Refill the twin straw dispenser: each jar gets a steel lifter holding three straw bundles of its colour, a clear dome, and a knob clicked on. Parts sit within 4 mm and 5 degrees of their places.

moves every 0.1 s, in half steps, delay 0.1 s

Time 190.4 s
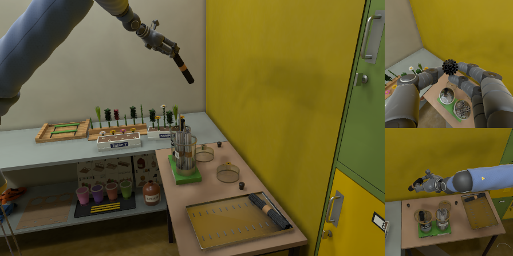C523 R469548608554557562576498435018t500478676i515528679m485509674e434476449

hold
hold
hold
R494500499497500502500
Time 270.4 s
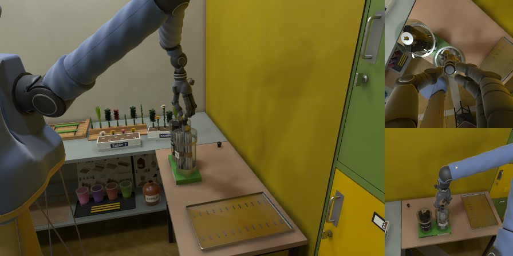C523 R485618579506600504569499428024t500477675i515523677m485523677e480487475

Rt500496502i500503501m500503501
Ri500501501m500501501
Rt500497501i500502501
Rt500504501i500496501m500496501
Rt500504500i500495500m500495500
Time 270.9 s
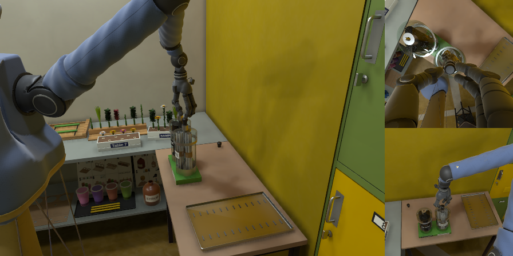C523 R486617579505600505570500428025t500476676i515523678m485523678e480488474

Rt500505500i500495500m500495500
Rt500505500i500494500m500494500
Rt500505500i500495500m500495500
Rt500505500i500494500m500495500
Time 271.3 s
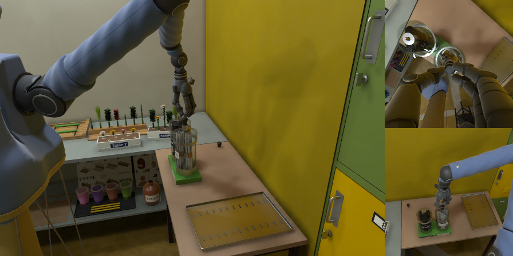C523 R486617579505600505570500428012t500482677i515517678m485517678e480487474

Rt500505498i500495498m500496498
Rt500502500i500498500m500498500
Rm500499500
R496500498t500499501
R496506498
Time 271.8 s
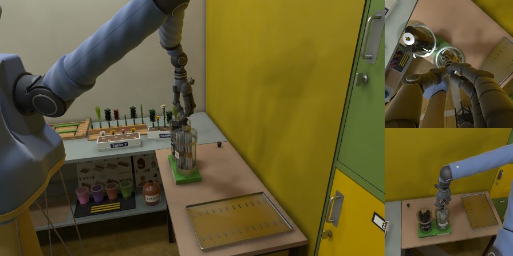C523 R486617579505600505570500428004t500486676i515513678m485513678e480487474

R498510497
R499512498
R497518499
R496522500m500498500
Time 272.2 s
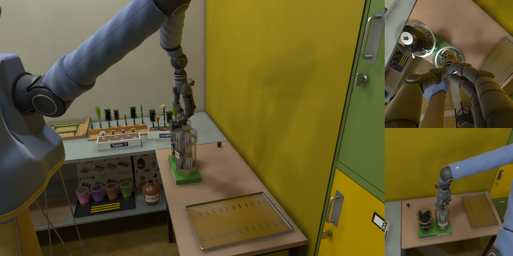C523 R486619578506600505570500428005t500486676i515514679m485514678e481488474

R497522499i500497499
R499526498t500498501m500497499
R499528498t500501500i500494498m500495498
Rt500505499i500492497m500493497
